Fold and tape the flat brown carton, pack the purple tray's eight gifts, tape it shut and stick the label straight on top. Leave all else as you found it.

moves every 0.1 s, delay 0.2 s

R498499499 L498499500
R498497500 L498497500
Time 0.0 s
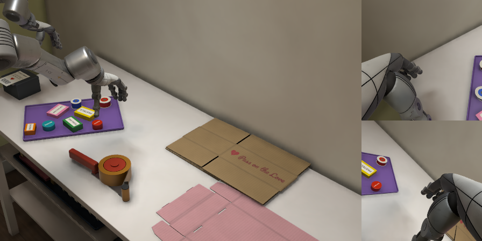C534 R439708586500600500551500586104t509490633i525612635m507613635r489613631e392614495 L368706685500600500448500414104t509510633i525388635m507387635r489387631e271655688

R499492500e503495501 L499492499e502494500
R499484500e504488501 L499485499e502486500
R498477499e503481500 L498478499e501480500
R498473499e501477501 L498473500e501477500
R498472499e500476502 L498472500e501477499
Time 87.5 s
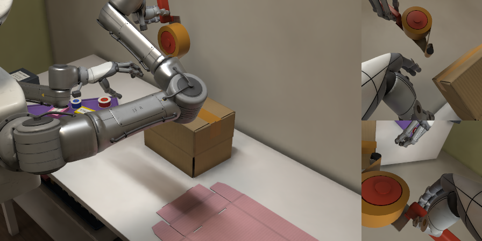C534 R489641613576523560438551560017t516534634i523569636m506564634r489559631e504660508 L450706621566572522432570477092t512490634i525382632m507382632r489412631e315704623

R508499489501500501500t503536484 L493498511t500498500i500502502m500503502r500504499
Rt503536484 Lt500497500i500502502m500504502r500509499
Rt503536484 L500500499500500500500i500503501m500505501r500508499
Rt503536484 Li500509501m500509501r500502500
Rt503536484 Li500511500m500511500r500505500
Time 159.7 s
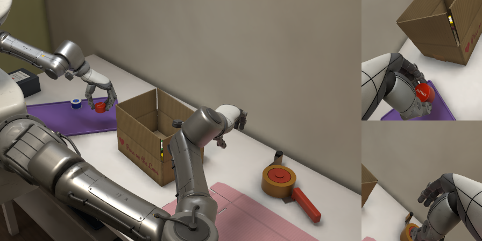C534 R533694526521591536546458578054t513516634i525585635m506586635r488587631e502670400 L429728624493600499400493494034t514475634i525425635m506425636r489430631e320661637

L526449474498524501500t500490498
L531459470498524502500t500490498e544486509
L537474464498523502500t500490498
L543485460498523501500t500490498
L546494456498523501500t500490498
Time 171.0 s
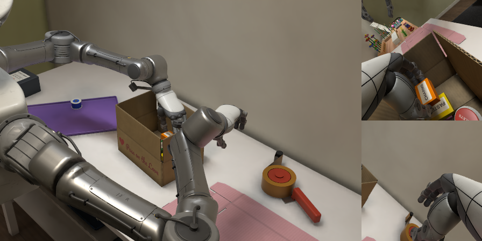C534 R533694526521591536546458578054t513516634i525585635m506586635r488587631e502670400 L492740576503600496438505578047t514480634i525417635m507417635r489423632e395679627

L498516500t499489499
Lt499489499
Lt499489498
L498500501t499489498
Lt499489498
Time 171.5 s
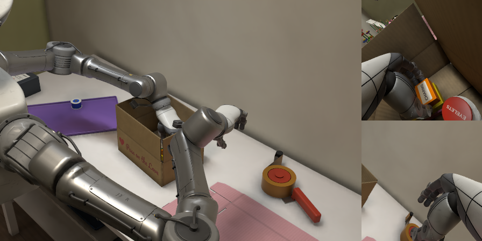C534 R533694526521591536546458578054t513516634i525585635m506586635r488587631e502670400 L492746576503600496438505578047t514480634i525417635m507417635r489423632e394685625

Lt499489498
L498499501t499489498
Lt499489498
L498500501t499489498
Lt499489498
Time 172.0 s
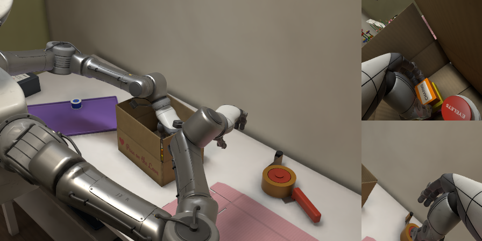C534 R534694526521591536546458578054t513516634i525585635m506586635r488587631e502670400 L492746576503600496438505578047t514480634i525417635m507417635r489423632e394685626

Lt499489498
Lt499489499
Lt499495500i500503500m500502500
Lt500499500i500500501m500501500
Lt500501500i500499500m500499500r500499500
hold
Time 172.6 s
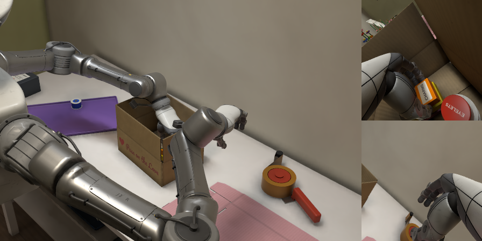C534 R533694526521591536546458578054t513516634i525585635m506586635r488587631e502670400 L492746576503600496438505578048t513481634i525417636m507417635r489423632e394685626

Lt500501500i500499500m500499500r500498500
Li500499500m500499500r500498500
Lt499505500i500495500m500495500r500495500
Lr500492500
Li500497500m500497500r500491500
hold
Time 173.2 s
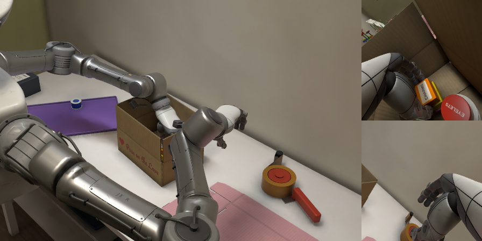C534 R534694526521591536546458578054t513516634i525585635m506586635r488587631e502670400 L492747576503600496438505578055t513484634i525413636m507413635r489418632e394685626

L499490500
L499475500
L499456500
L498441499
L497434502e502463508
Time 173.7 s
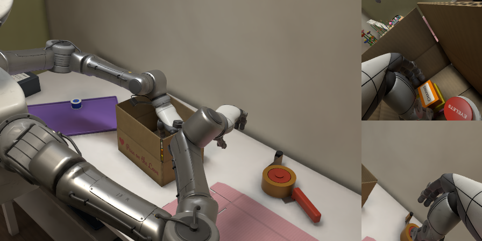C534 R534694526521591536546458578054t513516634i525585635m506586635r488587631e502670400 L492737576503600496438505578059t512487634i525411636m507411635r489411632e394680627

L494435504e499462508
L487445512500498501500
L476459522500496501500
L465475533500493502500
L455488542500491502500
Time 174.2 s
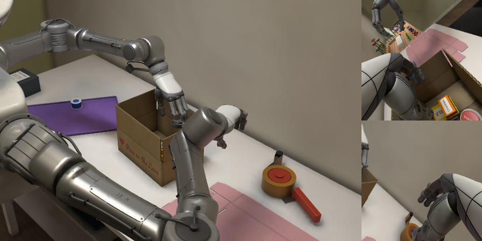C534 R534694526521591536546458578054t513516634i525585635m506586635r488587631e502670400 L489709580503600497436504577060t512487634i525411636m507411635r489411632e388663633

L450495548501490502500e443490517
L449497550501491502500e443487513
L449497549501491503500
L449498549501490503500
L449501549501490502500
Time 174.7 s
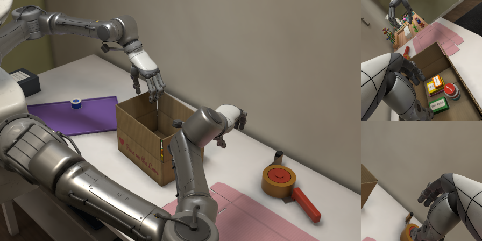C534 R533694526521591536546458578054t513516634i525585635m506586635r488587631e502670400 L465704603501600498425502566060t512487634i525411636m507411635r489411632e359656641

L449505549501490502500
L450511547501490502500
L452518546501490503500e458491493
L453525545501491503500
L455528544501491502500
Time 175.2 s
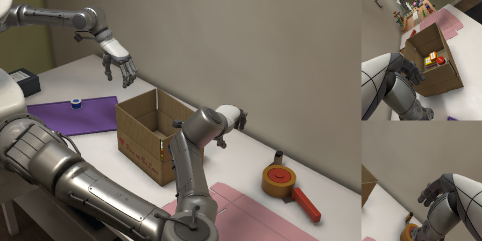C534 R533694526521591536546458578054t513516634i525585635m506586635r488587631e502670400 L439707628498600500414499551060t512487634i525411636m507411635r489411632e330651640

L455529544501490502500
L454529543502490502500
L454530543502490502500
L454530543502490502500e484500494
L455530543501490502500e488500495
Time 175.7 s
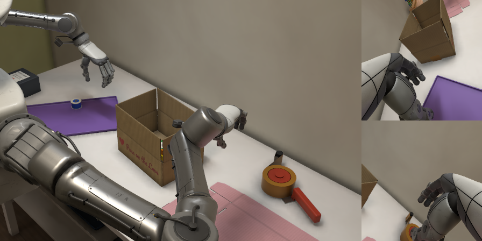C534 R533694526521591536546458578054t513516634i525585635m506586635r488587631e502670400 L413724654495600501406495533060t512487634i525411636m507411635r489411632e314650635

L455529544502491502500
L464523534502493502500
L482511516
hold
L501498498
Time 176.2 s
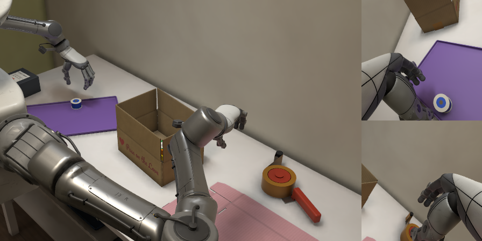C534 R533694526521591536546458578054t513516634i525585635m506586635r488587631e502670400 L394737673492600501402492520060t512487634i525411636m507411635r489411632e309651633

hold
hold
hold
L501498498
hold
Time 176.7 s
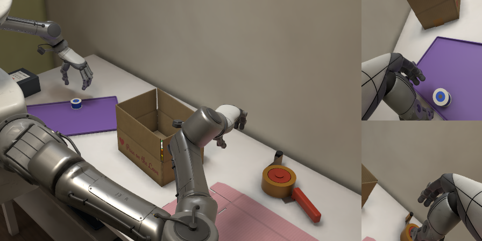C534 R533694526521591536546458578054t513516634i525585635m506586635r488587631e502670400 L395736673492600502402491520060t512487634i525411636m507411635r489411632e309651633

L500498498
hold
hold
L499517494500499500500
L498534489
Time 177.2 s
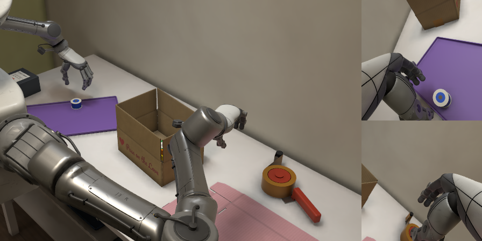C534 R533694526521591536546458578054t513516634i525585635m506586635r488587631e502670400 L395736672492600502402491520060t512487634i525411636m507411635r489411632e309651633

L498538489
L499530494500500500500
L499525497
L500521498t500497500i500502500m500502500r500502500
L499513499t501494500i500505500m500505500r500505500
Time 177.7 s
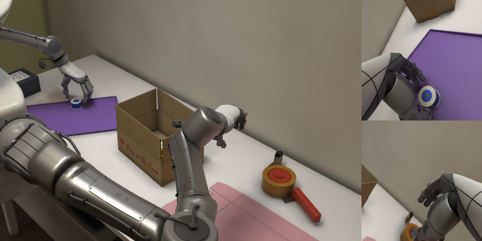C534 R533694526521591536546458578054t513516634i525585635m506586635r488587631e502670400 L394753669491600501402491520060t512487634i525411636m507411635r489411632e310659633

Lt502491500i500508500m500509500r500509500
Lt502489500i500510500m500510500r500510500
Lt502489500i500511500m500511500r500511500
Lt500499500i500502500m500501500r500506500
Lt500496499i500502499m500501499
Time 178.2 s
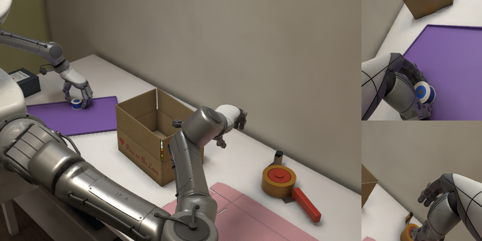C534 R533694526521591536546458578054t513516634i525585635m506586635r488587631e502670400 L394756669491600502402491520039t514477634i525421636m507421636r489423632e311661634

L500499499t500490497i499503498
L500496499t501489498i499504499m500502499
L501484498t501489498i499507499m500505499r500501500
L503470496t500491498r500502500e499483500
L516461486501504500500t500491499m500506499
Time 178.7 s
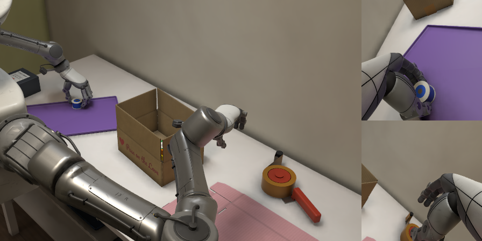C534 R533694526521591536546458578054t513516634i525585635m506586635r488587631e502670400 L395754669491600502402491519038t514475634i525421635m507420635r489425632e310660633

L529458476501508500500t500490498
L538458469501510500500t500490498
L542457466501510500500t500489498m500504499
L544457465501510500500t500489498
L544458465501511500500t500489498e528498510
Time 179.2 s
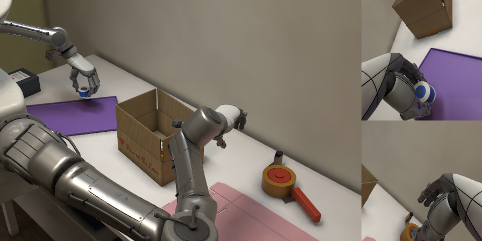C534 R533694526521591536546458578054t513516634i525585635m506586635r488587631e502670400 L410733657492600505406490532038t514476634i525422635m507422636r489427632e314652635

L543458465501511500500t500489498e531496510
L544458465502511500500t500489498
L544461464502511500500t500489498
L545466464501511500500t500489498
L547474462501510500500t500489498
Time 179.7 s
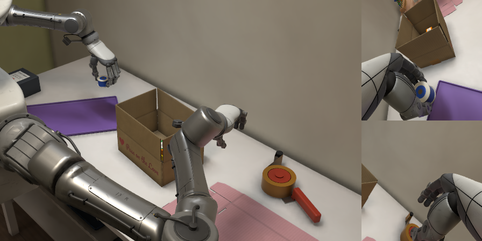C534 R533694526521591536546458578054t513516634i525585635m506586635r488587631e502670400 L433711639492599510414488549038t514476634i525422635m507422636r489427632e330651640

L549482460501510500500t500489498e555503505
L551491459501511500500t500489498
L553496458502511500500t500489498
L554499457502511499500t500489498
L552500457502510499500t500489498
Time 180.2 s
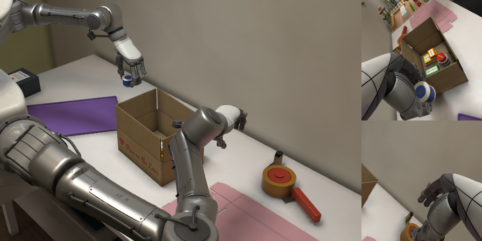C534 R533694526521591536546458578054t513516634i525585635m506586635r488587631e502670400 L460703618493599514425486565038t514476634i525422635m507422636r489427632e359653641

L549504460501510499500t500489498
L543512464501510499500t500489498e553509483
L532526473501507499500t500489498e539514485
L521539483501504499500t500489498
L509555492t500489498
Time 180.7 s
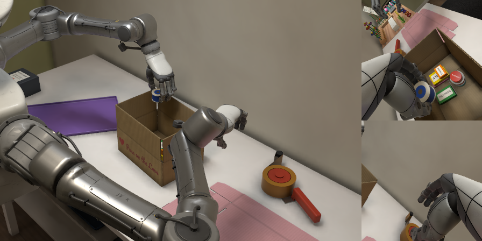C534 R534694526521591536546458578054t513516634i525585635m506586635r488587631e502670400 L485711598496598517438484577038t514476634i525422635m507422636r489427632e388658634

L502564498t500489498
L497569501t499489498
L497566502t499490498e500537492
L497551501t499490498e500527493
L497532501t499489498
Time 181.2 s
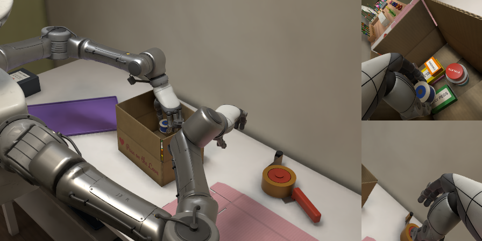C534 R533694526521591536546458578054t513516634i525585635m506586635r488587631e502670400 L487740596496598517439484577038t514476634i525422635m507422636r489427632e392676629

L497515501t499489498
Lt499489498
Lt499490498
Lt499490498
Lt499489498
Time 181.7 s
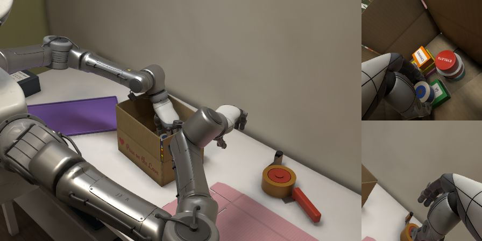C534 R534694526521591536546458578054t513516634i525585635m506586635r488587631e502670400 L487749596497598518438484577038t514476634i525422635m507422636r489427632e391681628

Lt499489498
L498500501t499489498
L497500502t499490498i500506499
Lt499490498
Lt499490498
Lt499490498
Lt499490498m500505498
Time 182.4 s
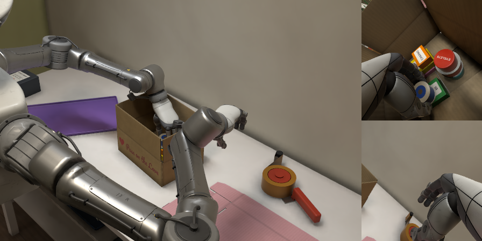C534 R533694526521591536546458578054t513516634i525585635m506586635r488587631e502670400 L487749597497598518438484577038t514476634i525422635m507422636r489427632e391681629

R490499507504500509500t500503500i500497500m500497500r500496500 Lt499495499i500503499m500502499
R474499521509498525500t501507500i500493500m500493500r500493500 Lt500499500i499500500m500500501
R464503530513497537500t502510500i500490500m500490500r500490500 L499492500t500501500i500499500m500499500r500499500
R463509531515497541500t502511500i500489500m500489500r500489500 L499480500i500499500m500499500
R467520527515497542500t501509500i500489500m500489500r500489500 L499467500t500501500i500499500r500498500
R473532522515497542500t501508500i500496500m500495500r500495500 L499458499t500501500i500499500m500499500r500498500
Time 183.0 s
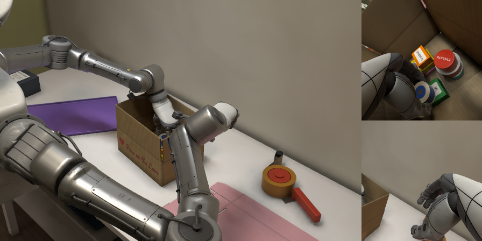C534 R522695536486586549558467574038t514523634i525577635m506577635r488578631e504677405 L487748597497598518438484577041t514477634i525421635m507421636r489427632e391679629

R478542517515498540500t501507500i500496500m500495500r500495500 L499455500t499505500i500495500m500495500r500494500
R483548514513498537500t500502500i500497500m500497500r500497500 L499456500t499505500i500495500r500491500
R486546511511498532500t500502500e491537513 L495460498499499500500r500490500e499477504
R492527506507500519500t500502500 L482471490496496499500
R495508502t501510497i499495498m500498499 L469482482493493499500r500497500
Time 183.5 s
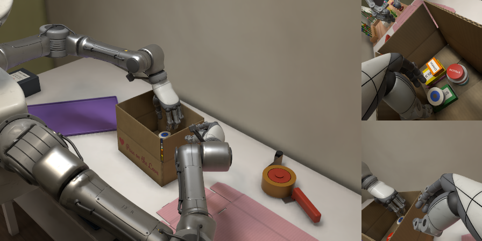C534 R508713547435541564568495573019t516533634i525568635m506568635r488568631e501695410 L487726597497598518438484577050t513482634i525416635m507416636r489419632e390667632

R497498500500500500500t500501500i500500501m500499500 L462488478492492498500
Rt500503500i500498500m500499500 L461490477492492498500
Rt500506499i500496499m500498500 L463490478492492498500
Rt499498501i500500499m500500501 L466491479492493499500
Ri500503500m500501500 L473495482494495500500
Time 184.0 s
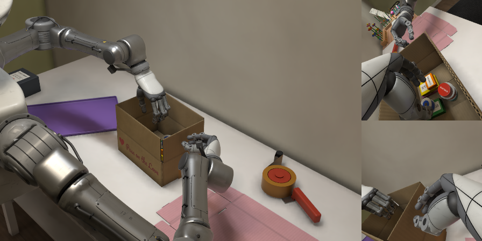C534 R506717548431531565569500573012t516537633i525565635m506566635r488568631e499698411 L471718587499600506429495570052t513483634i525415635m507415636r489414632e373667638

L485499490
Ri500502501m500501500 L508500509
Rt500499500 L527500526
Rt500499500 L536499534e522494496
L537499535
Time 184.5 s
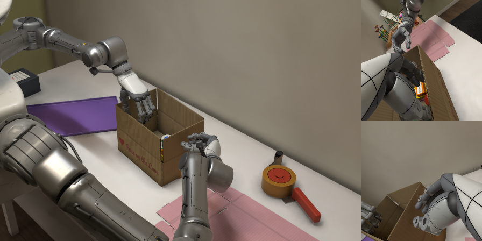C534 R506717547431531565569500573015t516535634i525567635m506567635r488568631e500698411 L466716584500600500425500566052t513483634i525415635m507415636r489414632e370668639

L536499535
L533499533501500499500
R498499500 L525498525
L514497514
L501493502
